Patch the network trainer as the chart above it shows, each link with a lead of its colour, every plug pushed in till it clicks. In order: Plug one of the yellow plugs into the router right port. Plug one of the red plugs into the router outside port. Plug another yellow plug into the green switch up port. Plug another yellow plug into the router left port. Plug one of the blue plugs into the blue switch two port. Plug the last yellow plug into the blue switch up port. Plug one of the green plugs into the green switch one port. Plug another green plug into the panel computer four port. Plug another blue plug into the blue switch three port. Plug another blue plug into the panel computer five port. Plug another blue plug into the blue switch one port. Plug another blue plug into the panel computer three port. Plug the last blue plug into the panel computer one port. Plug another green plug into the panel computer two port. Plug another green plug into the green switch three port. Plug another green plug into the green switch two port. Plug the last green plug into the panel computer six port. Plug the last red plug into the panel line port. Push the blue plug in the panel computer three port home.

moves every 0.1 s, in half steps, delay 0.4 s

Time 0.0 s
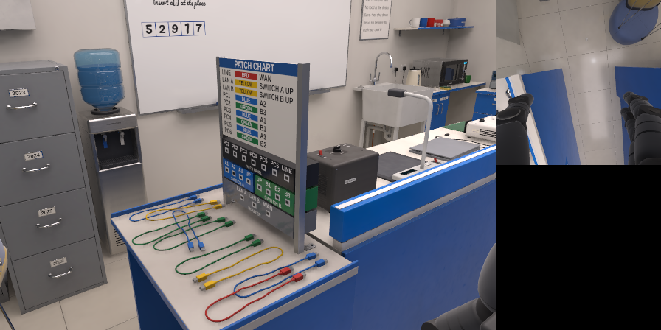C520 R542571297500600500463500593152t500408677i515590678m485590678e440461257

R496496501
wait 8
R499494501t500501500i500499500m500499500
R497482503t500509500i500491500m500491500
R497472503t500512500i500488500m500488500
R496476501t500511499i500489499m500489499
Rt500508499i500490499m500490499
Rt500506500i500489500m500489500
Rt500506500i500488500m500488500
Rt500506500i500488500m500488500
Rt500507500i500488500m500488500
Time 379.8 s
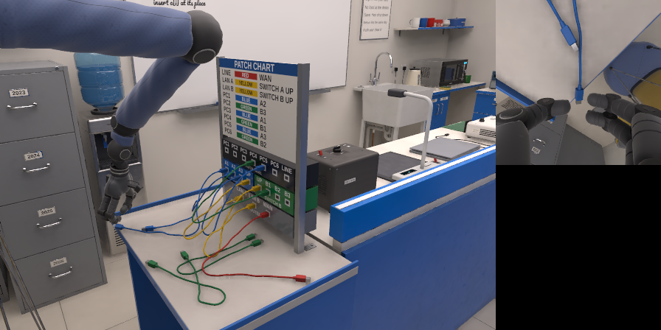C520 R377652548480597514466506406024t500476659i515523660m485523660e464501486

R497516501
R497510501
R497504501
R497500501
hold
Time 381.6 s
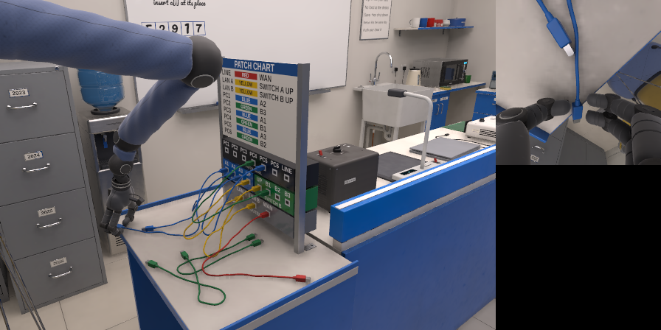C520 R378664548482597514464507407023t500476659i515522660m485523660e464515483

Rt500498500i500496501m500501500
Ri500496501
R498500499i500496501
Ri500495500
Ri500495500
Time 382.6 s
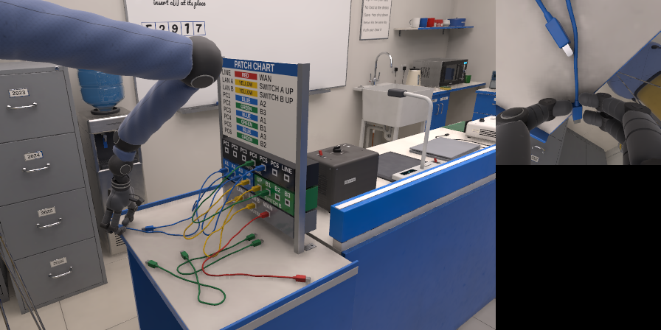C520 R378664548482597514464507407012t500479659i515509660m485518660e464515483

R497500501i500495498
hold
Rt500510495i500494498m500493498
Rt500511494i500493497m500492497
Rt500512493i500492496m500491496
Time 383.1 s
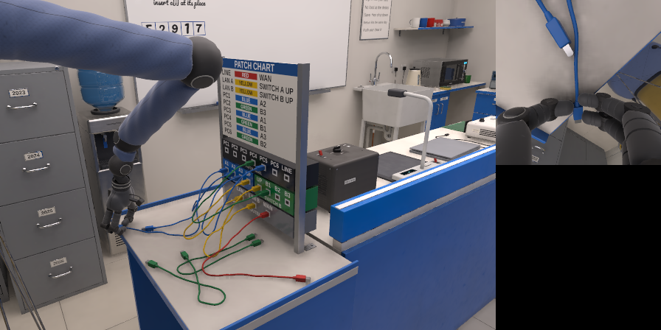C520 R378664548482597514464507407008t500481659i515509659m485517659e464516483

Rt500513493i500491496m500490496
hold
hold
hold
R496492498t500518489i500487494m500486494
R496482498t500520488i500486493m500485493
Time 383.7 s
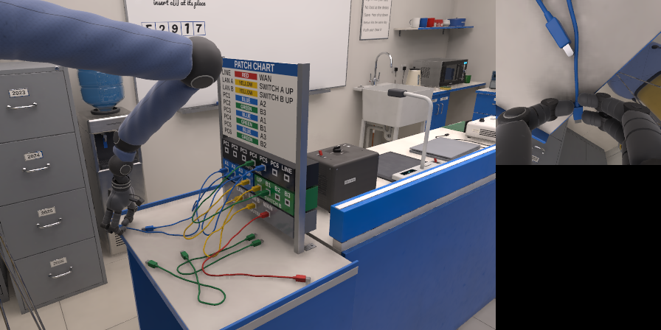C520 R378664548482597514464507407008t500482659i515508659m485516659e464516483

R495466496t500519488i500487493
R495452491t500516490i500489494m500488494
R498436486500502500500t500515491m500488495
R504424482498506499500e521446484
R510414480498518499500t500517490m500487494e523436480
R517410479496532500500t500518488i500487493m500486493
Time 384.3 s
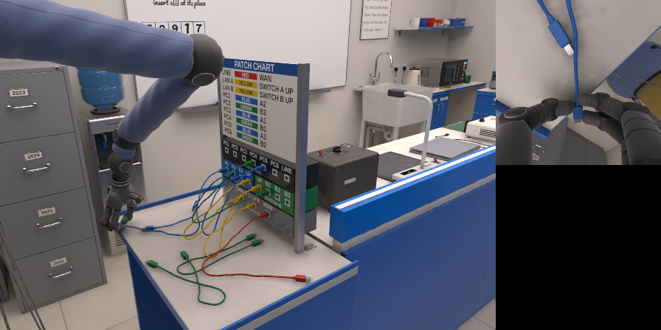C520 R377660547482597514464507407007t500482660i515508659m485516660e465513482

R524412478494542499500t500520487i500486492m500484492
R530414479494546499500t500521486i500485491
R537420483494548499500e524444465
R541428484496550500500i500484491m500485492e522446464
R546434487496554498500e521452461
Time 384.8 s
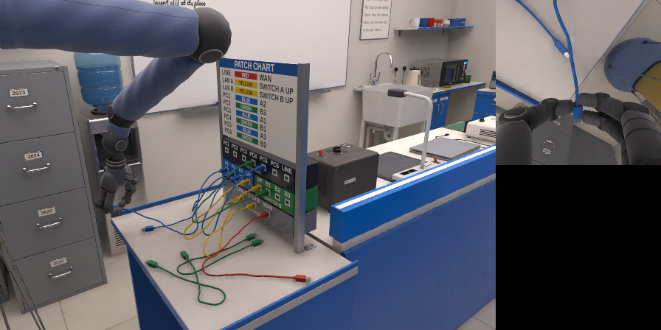C520 R380640542484597516452506413007t500482660i515508659m485515660e471499477

R551440487496554498500e520458459
R555446491498554499500
R559456493500556500500
R562462497500556500500e517474455
R566462501502556501500e514470458
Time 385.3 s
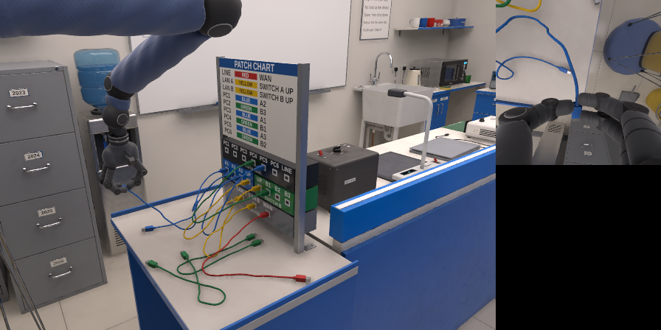C520 R391620538492598518418503443006t500482660i515508660m485513659e477485467

R569466505502556501500e512476457
R567474504502556501500e512490457
R572470508504554500500e511488459
R573476509506554501500e512494461
R576482513506554501500e511494463
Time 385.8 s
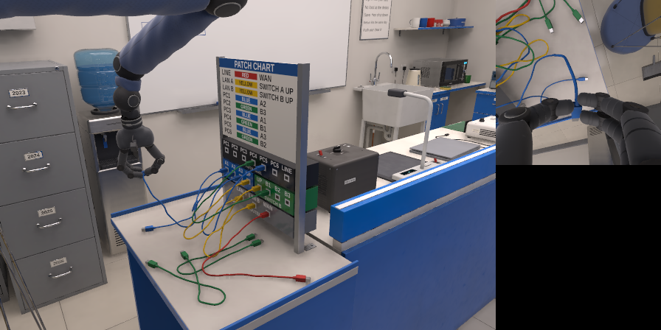C520 R409607536501598520400503491006t500482661i515508660m485513659e482475456

R580490514506554501500e510504469
R581494517508552502500e510512469
R583492522509548500500e510508469
R585504522509546500500e509518473
R588502525509542500500e508516475
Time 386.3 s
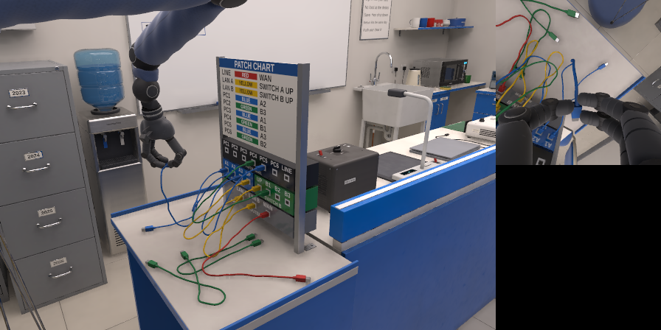C520 R430601538509597521409500541006t500482661i515508660m485513659e485472446

R591506529509534500500e507520481
R589510532507524499500e506520483
R578512531e504520493
R566514528e502516496
R549510524501500498500
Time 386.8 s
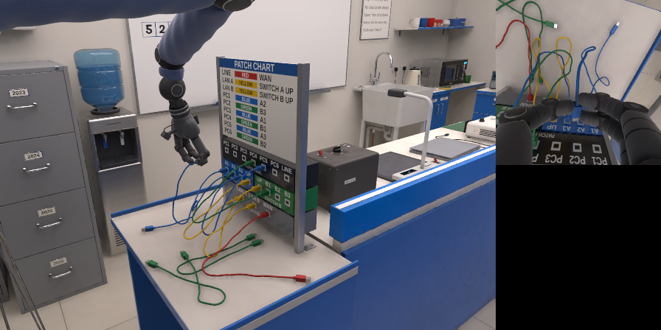C520 R453601544517596522435494576006t500482660i515508660m485513659e487474439

R532508520
R518504513
R508502506t500519488i500486493m500487494
R501500503t500517490i500488494m500489495
R499498502
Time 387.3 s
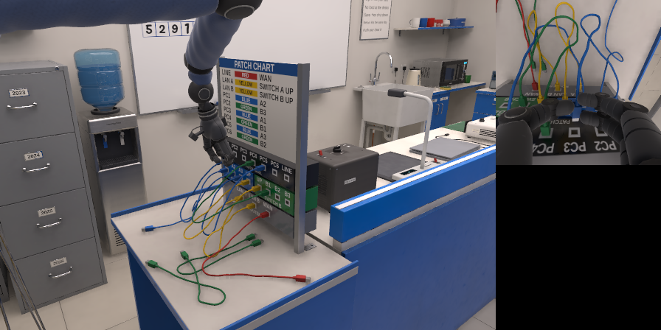C520 R473605551520595523444492583006t500482660i515508660m485513659e487478438

Rt500517489
hold
hold
hold
hold
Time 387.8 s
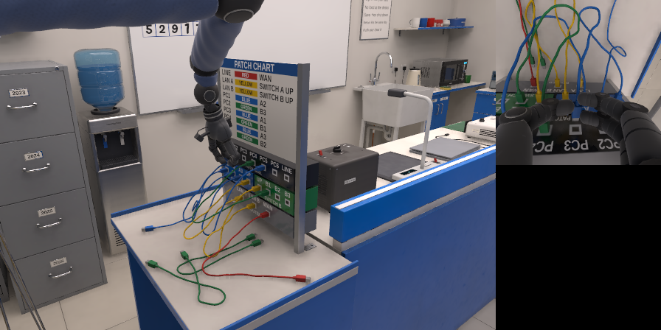C520 R477606553520595523444492583006t500482661i515508660m485513660e487479439

R496496500
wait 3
R501494503504500502500
R505490504505498503500
R508488506508498506500
R509490509510498507500
R509492509t500518488i500487493m500488494
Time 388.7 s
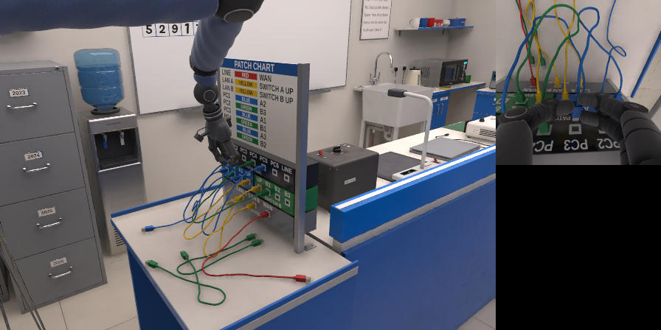C520 R477606553520595523444492582006t500482661i515508660m485513660e487479439

R507496508504498502500t500517489i500488493m500489494
R505498509
R504502506
R505502504
R503502504
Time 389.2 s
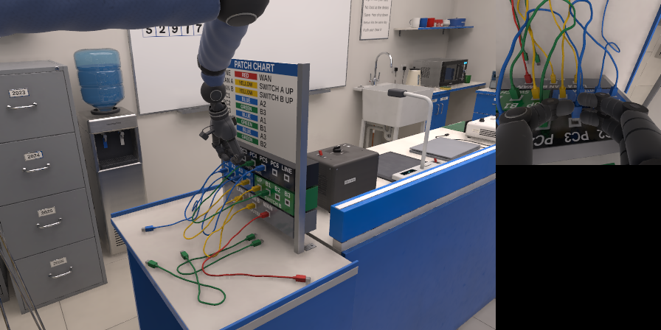C520 R479604555516594530443484581006t500482661i515508660m485513660e489481433

R503498504
R503496504
hold
Rt500518488i500487493m500488494
R497496501t500520487i500486492m500487493
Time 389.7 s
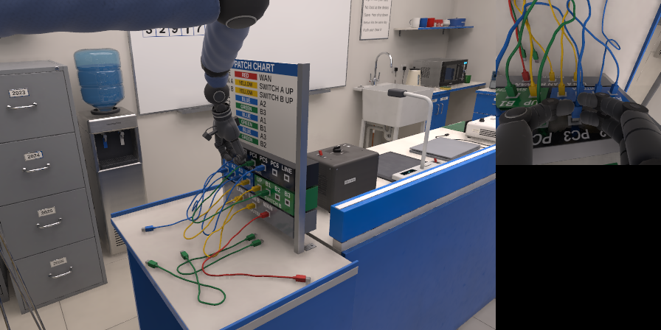C520 R481605557515594530443483581006t500482661i515508660m485513660e489482433

Rt500522485i500484491m500485492
Ri500483490
hold
Rm500484491
hold
hold
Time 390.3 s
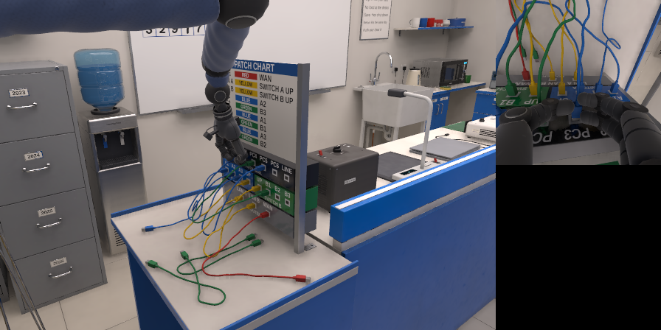C520 R482605557515594530443483581006t500482661i515508660m485513660e489482433

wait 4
R503496504
R505496507
R509498509e498500508
R509498509501500498500
R513496511
R516496512
R516498512
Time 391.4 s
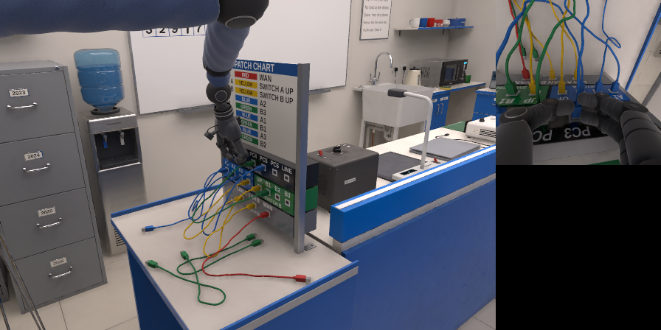C520 R483605558515594530443483581006t500482661i515508660m485513660e489482433

hold
hold
hold
R513498511
R514498511
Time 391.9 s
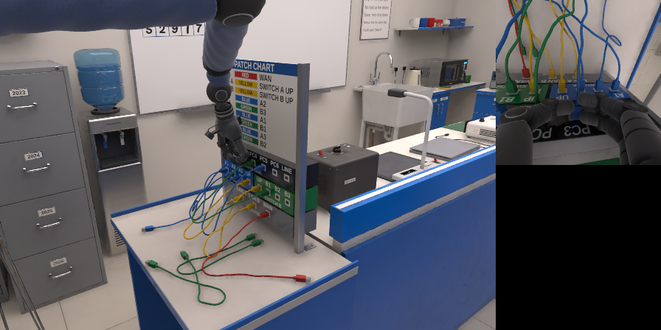C520 R484604558516594530444484581005t500482661i515508660m485513660e488481435

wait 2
R508498506
R501498503
R496498498502498501500
R493498496
R496498500
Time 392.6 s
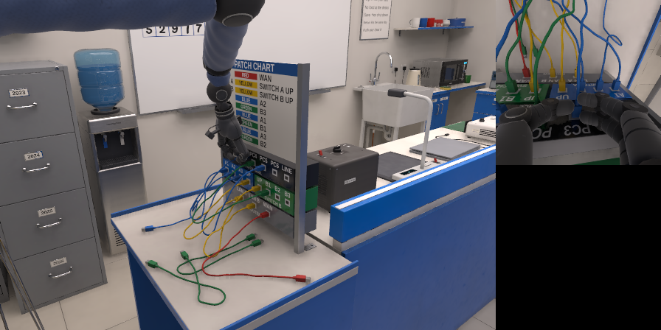C520 R484605558516594529444485581005t500482661i515508660m485513660e488481435

R499498502t500523484
hold
hold
R496496500500500500500
hold
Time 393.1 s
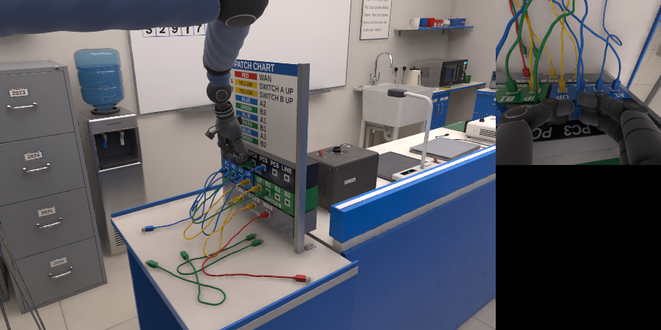C520 R484605558516594529444484581005t500482661i515508660m485513660e489481435

hold
hold
Rt500522485i500484490m500485491
Rt500513490i500494495m500493495
Rt500501496i500508499m500504499
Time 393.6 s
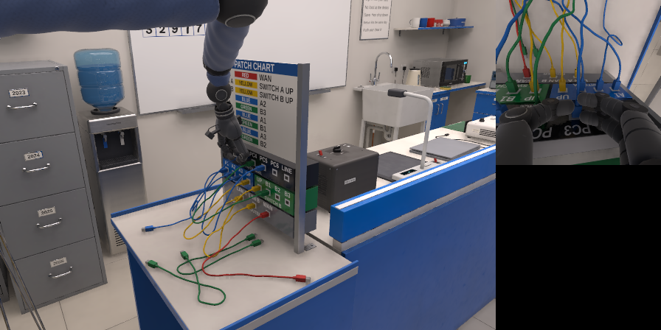C520 R484604558516594529444485582005t500482661i515508660m485513660e488481435

Rt500494499i500515500m500509500
R496496500t500492499i500515500m500510500
Rt500492500i500510501m500507501
Rt500494499i500503500m500502500
Rt500495499
hold
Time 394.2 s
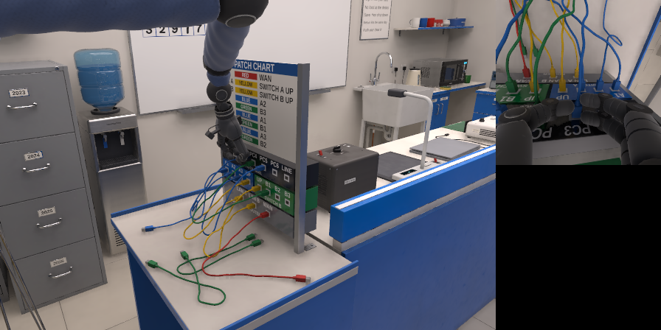C520 R484604558516594529444485581011t500481660i515514659m485516659e488481435

Rt500495501
Rt500494502
hold
Rt500494503
R499498493t500494503
R488496488502498501500
R474490481t500494503
R455486474500496500500
R434484470498488499500t500502500e503490486
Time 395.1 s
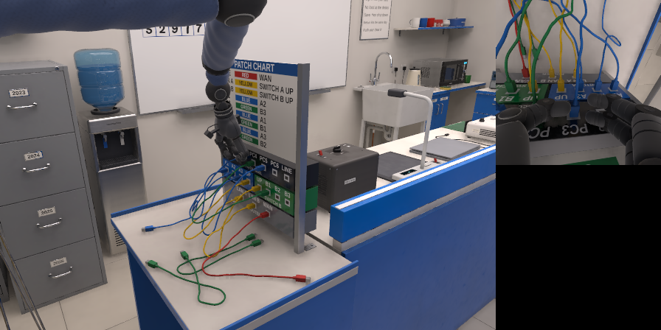C520 R483604559516594529444485581023t500477657i515523660m485523660e488481435

R421488470493474496500t500504499e500484496
R416496472488454492500t500504499e497482512
R418506476484440492500e494484522
R428510483484434492500e494484522
R435514486484430492500e492488530
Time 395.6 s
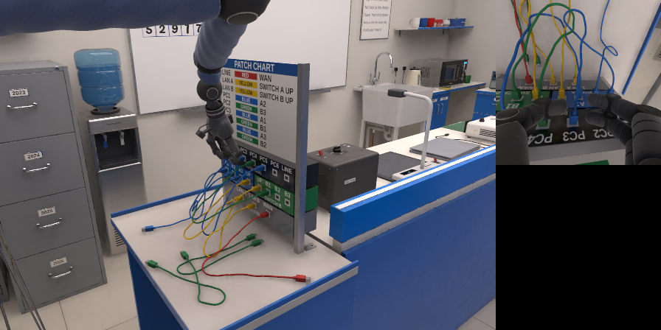C520 R475602553515594530440485579028t500472660i515523660m485523660e489479431

R437518487486430493500e491490531
R443522490487432494500e490494533
R444524493488430497500e490498535
R446522496490428497500e490496533
R446524496492428498500e488496534
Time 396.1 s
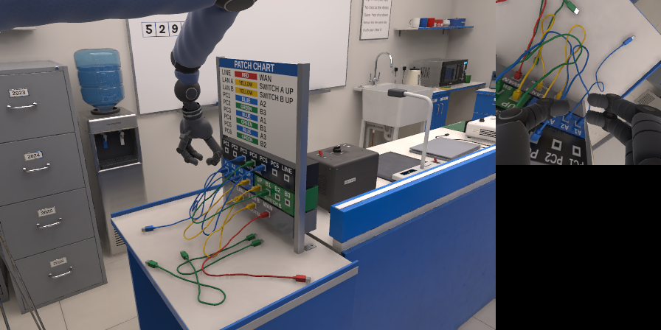C520 R454604547508597525407498538025t500475659i515523660m485523660e488474437

R451526496492428498500
R451528496494428499500
R452528499496428500500
R452534499497430501500e488506539
R453534500499430502500e483506543
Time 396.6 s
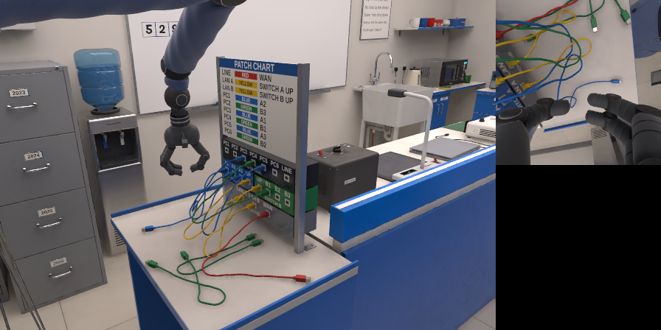C520 R440611545498598517404503473025t500475659i515523660m485522660e484471446

R453536500501428503500e484508541
R451540500500428504500
R452540503502428505500
R450548502504430506500
R450554502505432507500e483542539
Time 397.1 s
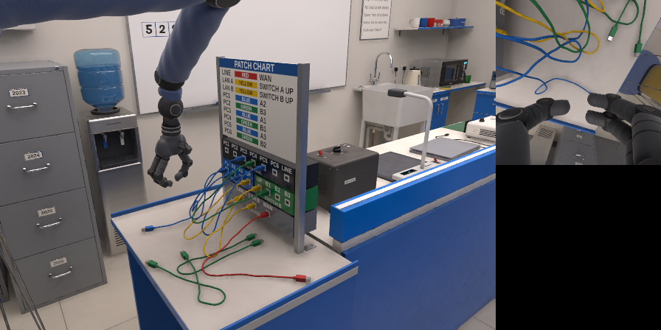C520 R428619544489599510441502419025t500475659i515523660m485522660e480472457

R452560503505440507500e491564527
R454562502505452507500e488568525
R463560502505468504500
R474550503504484502500
R483536503
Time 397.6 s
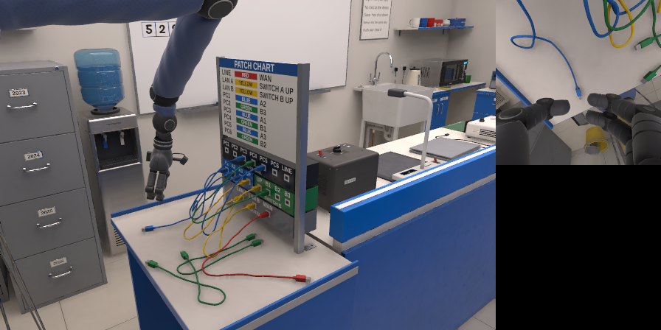C520 R415632544480598502503503400025t500475659i515523660m485522660e475478470

R491522500
R496510500
hold
R497500501
hold
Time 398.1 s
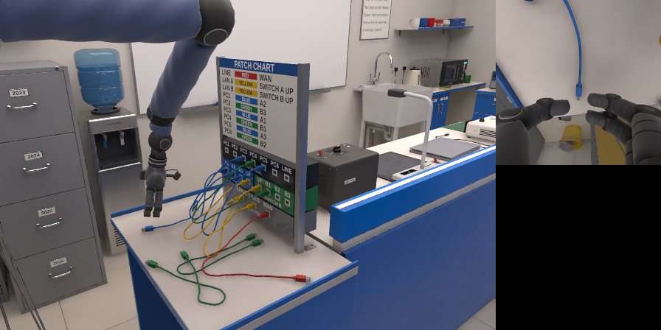C520 R406647545476597499528506404025t500475659i515523660m485522660e472491476

hold
hold
hold
hold
R500498500
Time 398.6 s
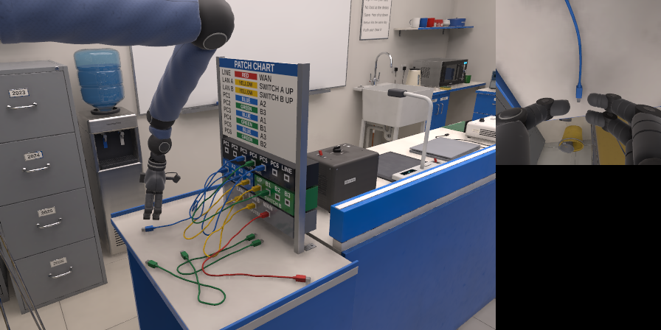C520 R406649545476597500528507404025t500475659i515523660m485522660e472493476

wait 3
R487504505498500499500
R478510509
R467520513
R464528514499500497500
R473532509
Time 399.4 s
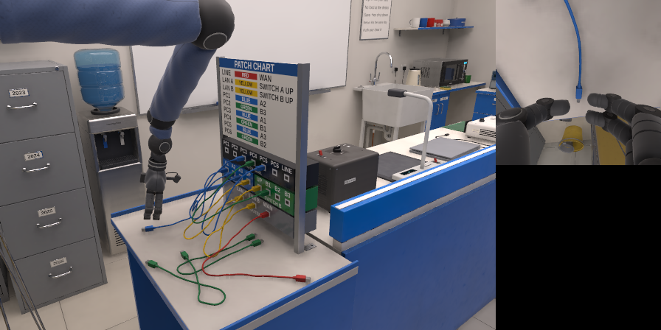C520 R406649545476597500528506404025t500475659i515523660m485522660e472493476

R486530506e493538505
R495524502500500500500e499546493
R498518499e502542487
R498510499e502524492
R496506498e502512496
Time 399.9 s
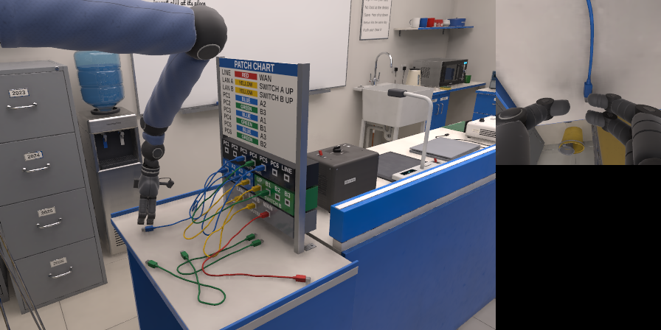C520 R399656548477597498528505404025t500475659i515523660m485522660e467499482

Re500506500
Ri500500501
hold
hold
hold
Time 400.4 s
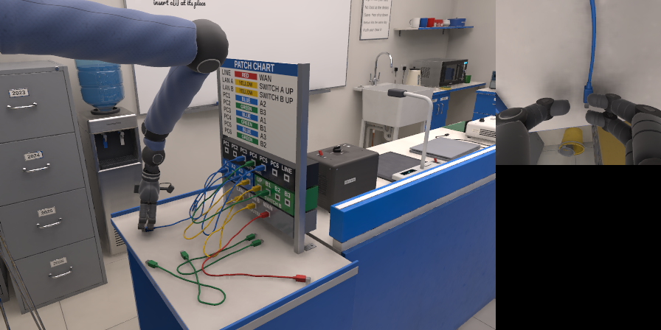C520 R399660548477597498528505404024t500475659i515523659m485522660e468506480

R498500499
R499500497
R499500493
R500500491i500501501
R501500489
R501500489
R501500489i500502502
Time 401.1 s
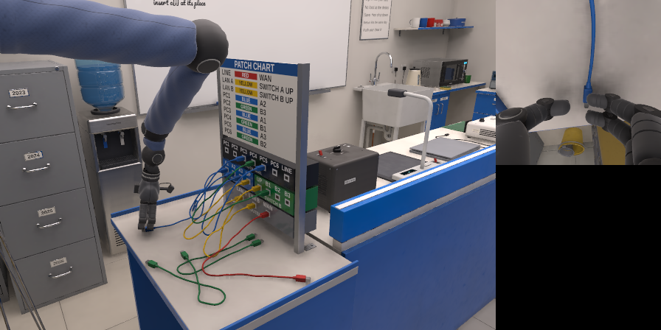C520 R399660547477597498528505404024t500476659i515522659m485522660e468506480

R501500489i500503502
R504498487
R507496486
R514492489i500499500
R520492492i500499499
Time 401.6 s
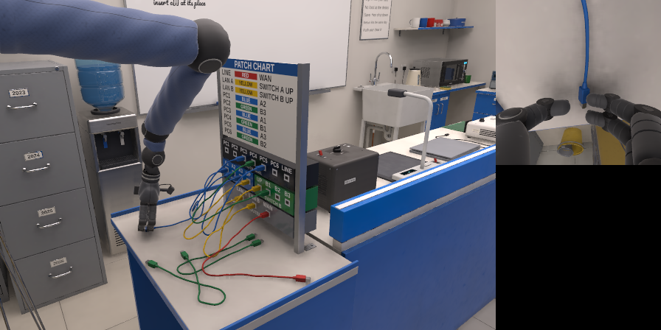C520 R400660544477597498528505404024t500476659i515522660m485522660e469506478

R522494495
R521496497
R515498501
R506498501
R500498500
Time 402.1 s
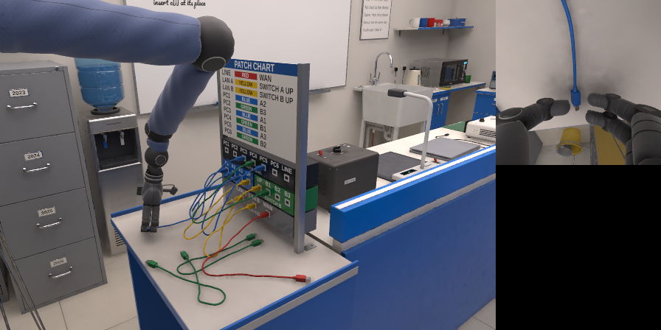C520 R404659541477597498528505404024t500476659i515523660m485522660e471505475

hold
hold
hold
R491500496
R486500489
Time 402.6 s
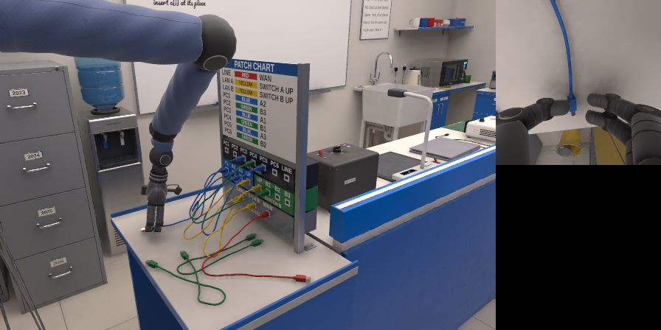C520 R407659541477597498528505404024t500476659i515523660m485522660e473504473

R486502489
R488504492
R491504496
R495504497
hold
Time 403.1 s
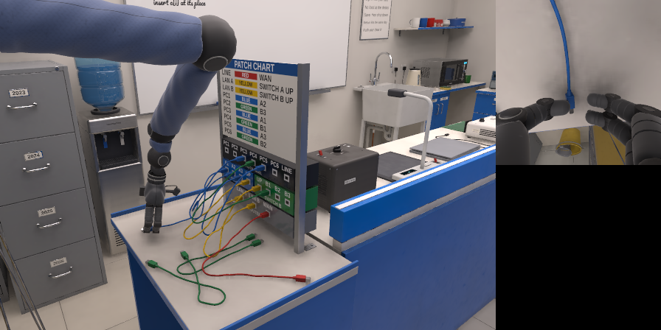C520 R406659540477597498528505404024t500476659i515523660m485522660e473505473

hold
hold
hold
hold
hold
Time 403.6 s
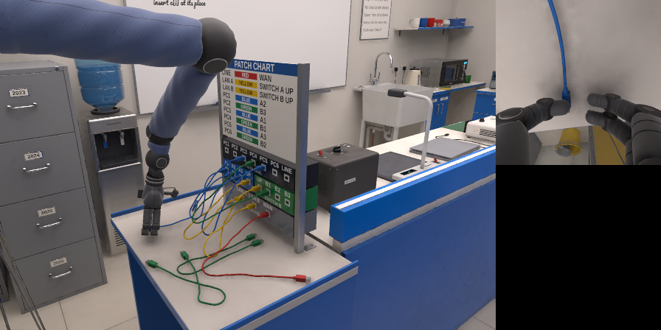C520 R405661539477597498528505404024t500476659i515523660m485522660e473506472

R497500501
hold
hold
hold
R496492503
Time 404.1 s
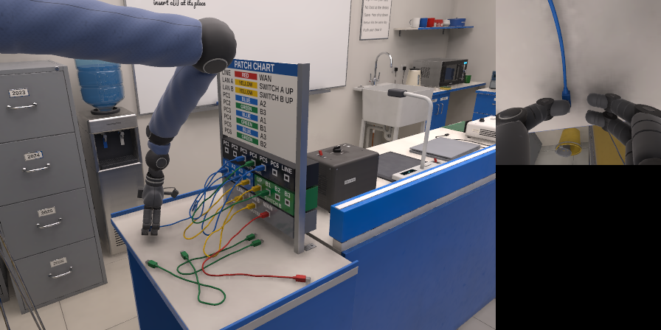C520 R405660539477597498528505404024t500476659i515523660m485522660e473506472

R496488509
R495488520497496492500
R496492531494494484500
R495494542494492479500e457504566
R495498547493492479500e455520560
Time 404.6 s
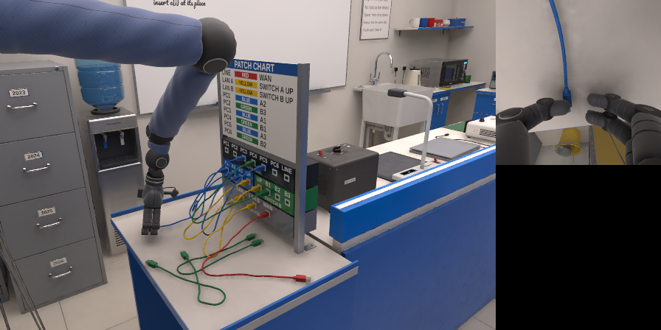C520 R405660539477597498528505404024t500476659i515523660m485522660e473506472

R494502544493492479500e447518568
R491504540494492479500e443508570
R490506531495494482500e455510551
R490510520496496489500e470524530
R494508508498498495500e488530507
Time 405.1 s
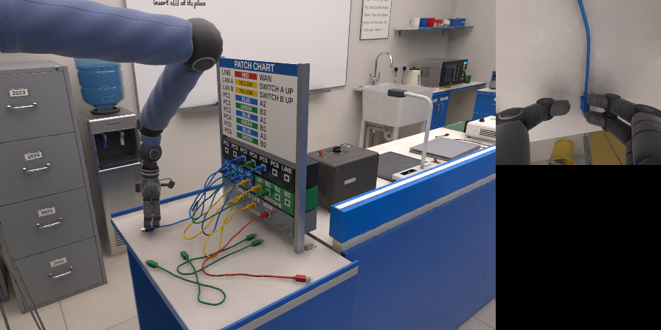C520 R404659549492599493534496406024t500476659i515523660m485522660e464505485

R500506500e502526492
R501502494e505518489
R500500491
R501496489
R501494489
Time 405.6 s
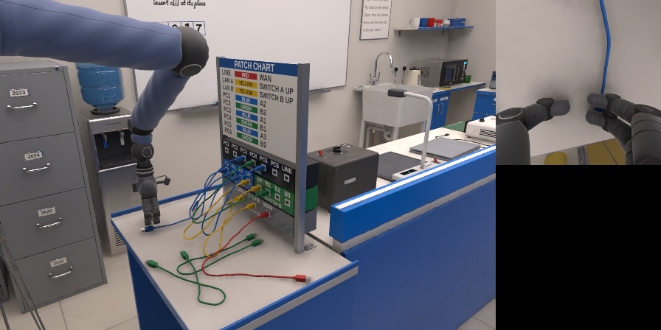C520 R403661554502599489537489408024t500476659i515523660m485522660e455510496

R503494490
R503496490
R503498488
R503498490
R503500490
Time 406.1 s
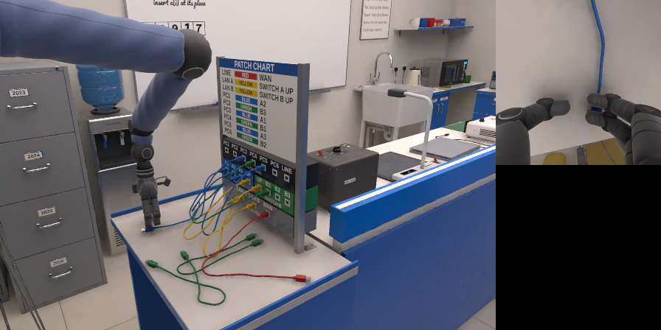C520 R404661552502599489537489408024t500476659i515523660m485522660e457511493

R501502489
R501502489
R500502491
R501500494
R499500497
